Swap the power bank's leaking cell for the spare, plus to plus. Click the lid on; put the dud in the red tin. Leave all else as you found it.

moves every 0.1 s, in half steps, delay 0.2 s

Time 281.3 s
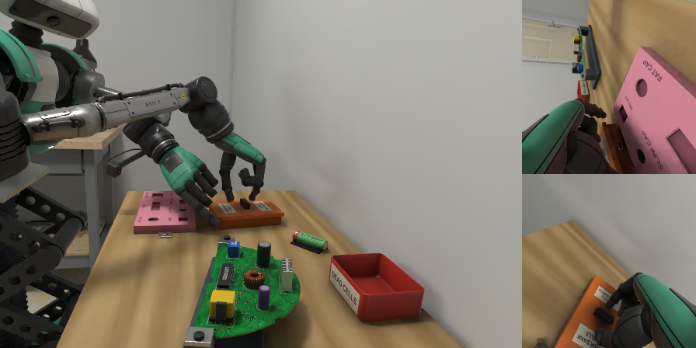C513 R494553428500600500594500533018t515523625i515570625m506543574r490540566l478540560e419517353 L479561423563574523466500594072t515512623i515395624m506457574r490460566l478461559e425518517

L505506502
hold
Li501500500
hold
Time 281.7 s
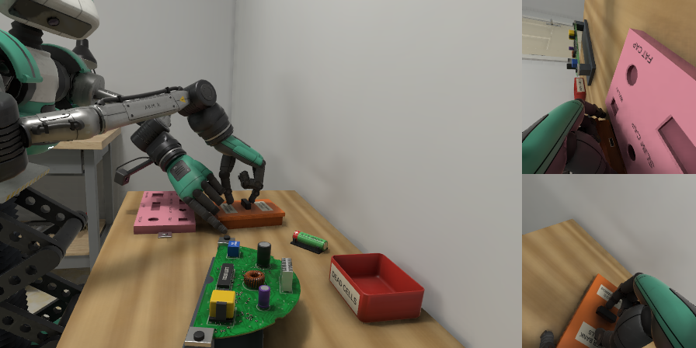C513 R494553428500600500594500533018t515523625i515570625m506543574r490540566l478540560e419517353 L481564423563574523466500594072t514513623i515394623m506457574r490460566l478461559e424521517

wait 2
R502500499t500503499 Li500505502
R502500499500502500500t500507499i500496500 Li500513502
Rt500506500 Lt501498501i500512503
Ri500496500 L501502502500498500500t501490503i501511503m500500499r500500499l501499499
Rt500503500i500501500 Lt500487503i501509502m500500498r500499498l501499498
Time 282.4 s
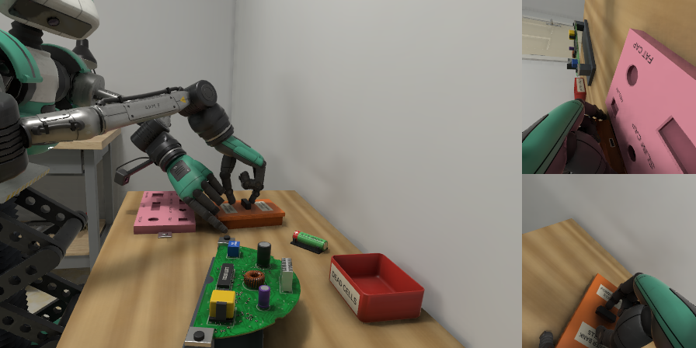C513 R494554428500600500595500533013t515528624i515568625m506543574r490540566l478539560e419517353 L481564423563574522467500594070t515513623i514400625m506457574r490460566l478461559e424521517

Rt500504500 Lt500487503i501510502m500500497r500500497
Lt501488503i502513502m500500497r500500497l500500498
R502498499t500504500 L503504501501500502500t501488503i502513501r500500498
R502496499t500504500 L503502503498500511500i502515501m500500498r500499498l500500499
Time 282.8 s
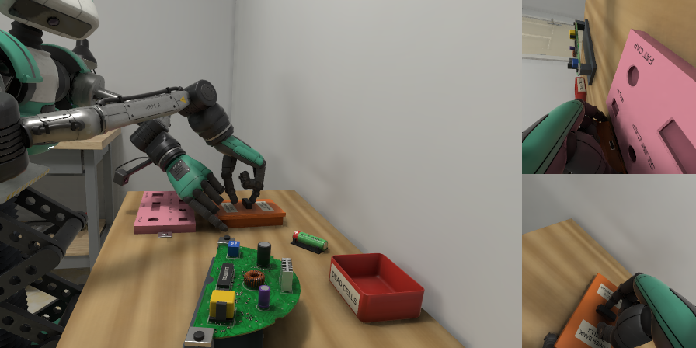C513 R494553428500600500595500533009t515532624i515570626m506543574r490540566l478539560e419517353 L481564423563574523466500594062t514507624i514404626m506457572r490460564l479460557e424521517

R500494500i500499500 L506502504493500522500t501487503i502514501l500500499
R500492500t499504500 L506500504490500527500t501486503i502515501
R500492500 L506502504490500527500t501484503i502516501m500500499r500500499
R500494500t500504500 L503502503494500519500t501483503i502517501l501499499
